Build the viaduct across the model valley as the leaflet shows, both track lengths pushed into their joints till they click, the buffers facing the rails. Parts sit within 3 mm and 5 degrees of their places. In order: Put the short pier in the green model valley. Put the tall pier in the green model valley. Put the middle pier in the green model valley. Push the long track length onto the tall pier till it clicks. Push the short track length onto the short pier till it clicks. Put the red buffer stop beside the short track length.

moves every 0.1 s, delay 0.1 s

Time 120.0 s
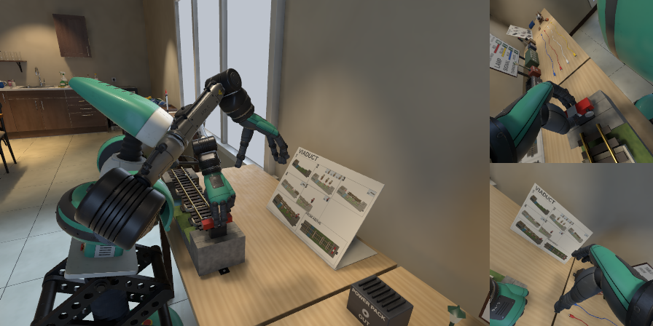C520 R509556417501600500590499543096t515488623i521606624m504606625r487607622l472604602e455549339 L481607424504600509456494590015t515468624i523438625m507438625r490457556l478458551e445552523

L500502506492499500500e495507517
L500503503e497504510
L500505501
L500507500
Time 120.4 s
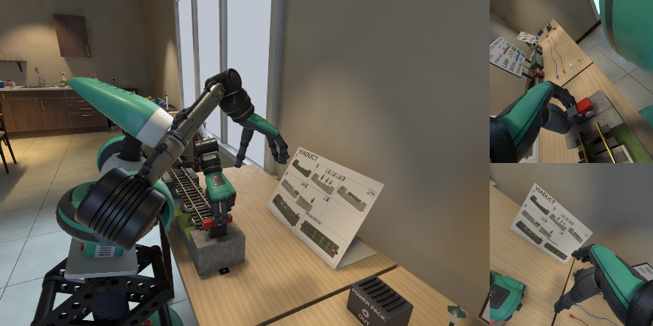C520 R510556417501600500590499543096t515488623i521606624m504606625r487607622l472604602e455549339 L481608426504600499455503589015t516468624i523438625m507438625r490457556l478458551e443555529

L500506500
L500504500
hold
L500502500
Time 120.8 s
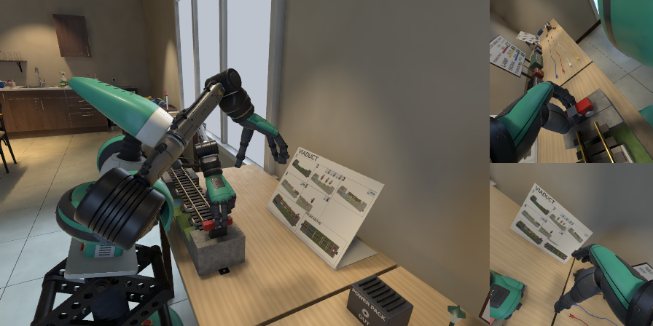C520 R509556417501600500590499543096t515488623i521606624m504606625r487607622l472604602e455549339 L481609427504600499455503589015t516468624i523438625m507438625r490457556l478458551e444555529

hold
hold
Lt502489497i500505498m499505498
L500501500t500498500i500501500m500501500
Lt500501500i500499500m500499500
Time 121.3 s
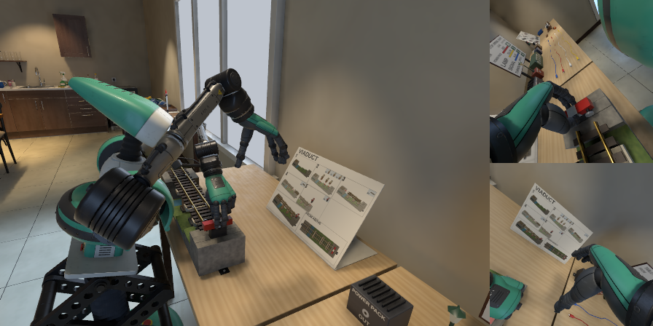C520 R509556417501600500590499543096t515488623i521606624m504606625r487607622l472604602e455549339 L481610427504600499455503589015t516468624i524438625m506438625r490457556l478458551e444555529

Lt500501500i499498500m500498500
Lt500502500i500498500m500498500
L500499500t500502500i500497500m500497500
L500492500t500508499i500493500m500493500r500501502l500501501
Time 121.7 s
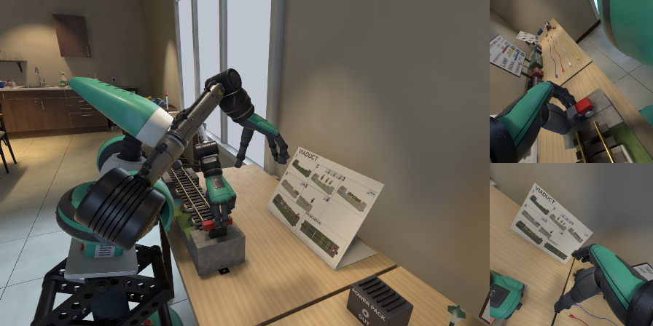C520 R510556417501600500590499543096t515488623i521606624m504606625r487607622l472604602e455549339 L481610427504600499455503589020t515471625i523436625m506436625r490457556l478458551e444555529

L500484500r500501504l501503503
L500474500t500505500r500503505l500502505
L499466499r500501506l500501503e495490498
L500461499500501500500l500500502e495488496
